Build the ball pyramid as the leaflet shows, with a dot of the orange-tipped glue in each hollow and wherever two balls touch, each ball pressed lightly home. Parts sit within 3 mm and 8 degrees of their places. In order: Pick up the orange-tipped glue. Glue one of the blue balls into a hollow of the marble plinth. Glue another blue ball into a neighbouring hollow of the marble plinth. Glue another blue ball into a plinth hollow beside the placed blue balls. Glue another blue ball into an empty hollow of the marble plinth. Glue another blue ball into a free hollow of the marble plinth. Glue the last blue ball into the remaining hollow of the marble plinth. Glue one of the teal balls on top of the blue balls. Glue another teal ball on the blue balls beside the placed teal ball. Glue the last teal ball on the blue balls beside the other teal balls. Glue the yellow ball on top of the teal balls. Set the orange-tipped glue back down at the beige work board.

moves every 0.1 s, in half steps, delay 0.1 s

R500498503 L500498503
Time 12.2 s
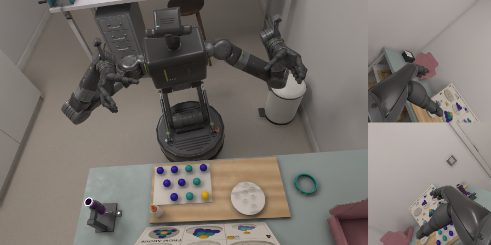C555 R432650386585506447448495415096t515488623i521606624m504606625r487607622l472604602e353706417 L568667409453500412412501547096t515512623i521394624m504394625r487393622l472396602e590742475

hold
Li501500500r500511501l500502501
L498498501i502500500m501500500r500542494l502524507
Lm502500500r502564467l506554496
Li502500500r503552448l507562468
Lr502525456l504539454
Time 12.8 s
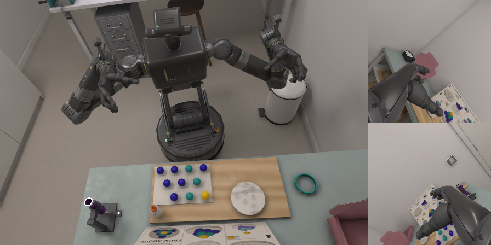C555 R432650386585506447448495415096t515488623i521606624m504606625r487607622l472604602e353706416 L568667409453500412412500547096t515512623i523395624m505394625r488436615l474421609e590742475

Ll502512462
hold
Lr500500495l501500494
Rm500498500 Lr500500498l500500498
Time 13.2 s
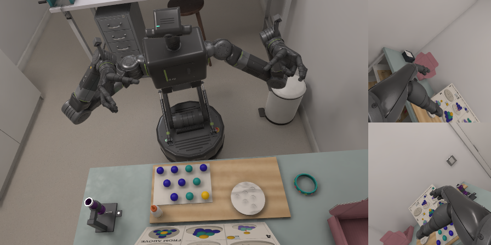C555 R432650386585506447448495415096t515488623i521606624m504606625r487607622l472604602e353706416 L568667409453500412412500547096t515512623i524395624m506394625r490461571l479461562e590742475

Ri498500500m500481499r500489501l500498501 Lr500500498l500500499
Ri496500500m500456485r500458494l502476507 Lr500500498
Ri495500500m502444462r502436467l506446496
Rm502458456r503448447l507438468
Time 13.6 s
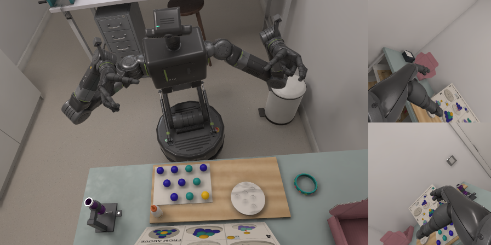C555 R432650386585506447448495415093t515488623i519606624m504585623r487591623l472598605e353706416 L568667409453500412412500547096t515512623i524395624m506394625r490461568l479461560e590742475

Ri498500500m502481468r502475456l504461454 Lr500499499
Rl502488462
Rm500498493
Rm500500495r500501495l501500494
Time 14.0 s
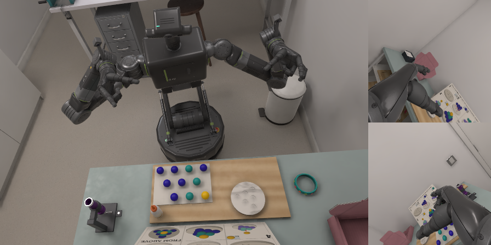C555 R432650386585506447448495415072t515488623i516605624m506544579r490539571l478539565e353706416 L568667409453500412412500547096t515512623i524395624m506394625r490460566l479461560e590742475

R498492504r500500498l500500498 L498490504
R498478507r500500498e513492494 L498476507e497482502
R497460510497500500500r500500498e520482497 L497460510497500500500e491468507
R497444510r500500498e524470498 L497444510e486456508
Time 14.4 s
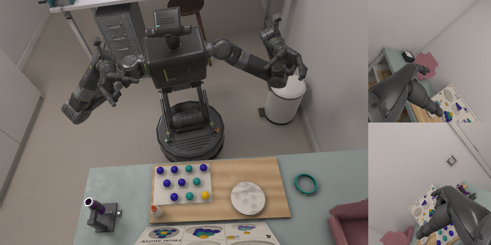C555 R432649386585506447447495415072t515488623i516605624m506544574r490539568l479539560e354705416 L568665410453500412412500547096t515512623i524395624m506394625r490460566l479461560e590740475

R498438507e524464498 L498438507e491446507
R498436504r500501499e526458500 L500436503e491442505
R500446500e518464506 L500446500e487452506
R499454498e513468510 L499454498e484458505
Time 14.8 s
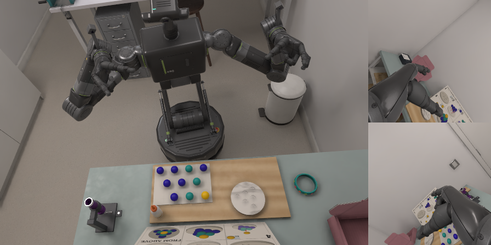C555 R431637388585505447448493415072t515488623i516605624m506544574r490540566l478539560e359698416 L567653411453499412412501547096t515512623i524395624m506394625r490460566l479461560e588730476

R499454498e515468509 L499454498e487458506
R500454500e517468505 L499454498e487458503
R500456500e518470503 L499456498e486460501
R500458497e521474504 L500456500e486460501
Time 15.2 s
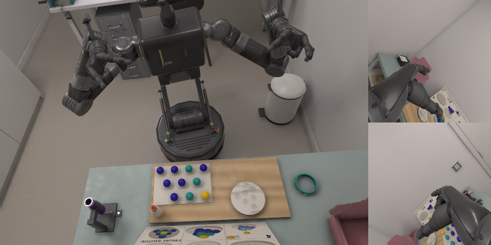C555 R431628387585505447448494415072t515488623i516605624m506544574r490540566l478539560e361691417 L567645410453499412412501547096t515512623i524395624m506394625r490460566l479461560e586721477

R499464496e524480504 L499464498e483466501
R499476496502500499500e522490505 L500476497503500500500e478478502
R499490496e523502500 L500490497e482492499
Re516504498
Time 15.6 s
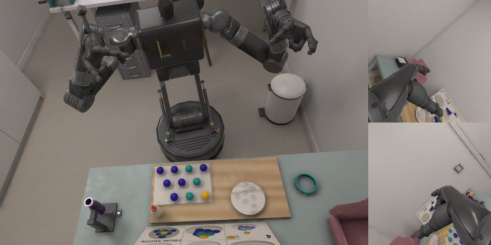C555 R432621386585505447448494415072t515488623i516605624m506544574r490540566l478539560e366688418 L568638410453500412412501547096t515512623i524395624m506394625r490460566l479461560e582715477

hold
hold
R500496503500500500500 L498494501
hold
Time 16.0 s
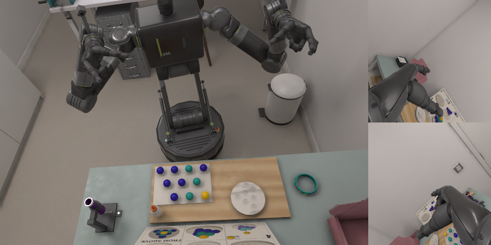C555 R432621386585505447448494415072t515488623i516605624m506544574r490540566l478539560e367689418 L568638409453500412412500547096t515512623i524395624m506394625r490460566l479461560e581715477

B502503499
B509509495
B518518489
B527527484
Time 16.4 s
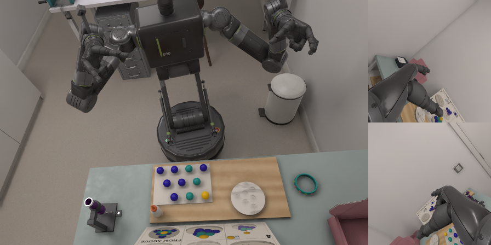C555 R432621386585505447447495415072t515488623i516605624m506544574r490540566l478539560e369688417 L568637409453500412412501547096t515512623i524395624m506394625r490460566l479461560e583715475

R511500491 L511506491 B535535480
B540540477
B544544475
B546546474
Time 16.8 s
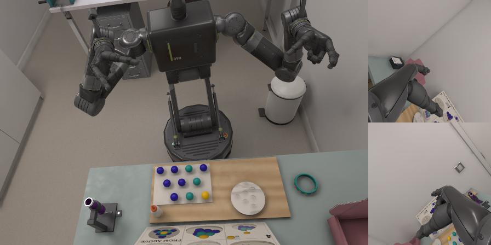C555 R442621375582505442443495418072t515488623i516605624m506544574r490540566l478539560e380688411 L579638391448500415415500552096t515512623i524395624m506394625r490460566l479461560e597715457

B546546474
B545544474
B540539476
B534534480
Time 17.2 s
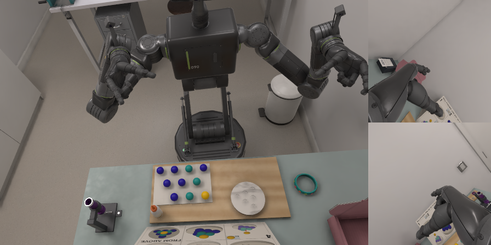C555 R454621361577505436436495423072t515488623i516605624m506544574r490540566l478539560e395688401 L592638365442500419419500558096t515512623i524395624m506394625r490460566l479461560e614715430

B526527485
B518518490
B509509495
hold
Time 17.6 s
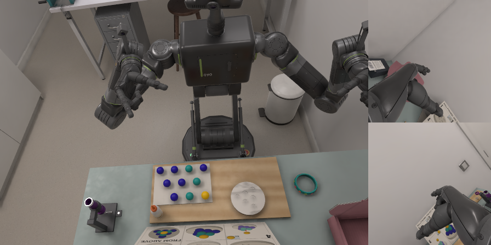C555 R461621351574506433433495426072t515488623i516605624m506544574r490540566l478539560e403688395 L599638349438500422422500562096t515512623i524395624m506394625r490460566l479461560e624715413

hold
hold
hold
hold
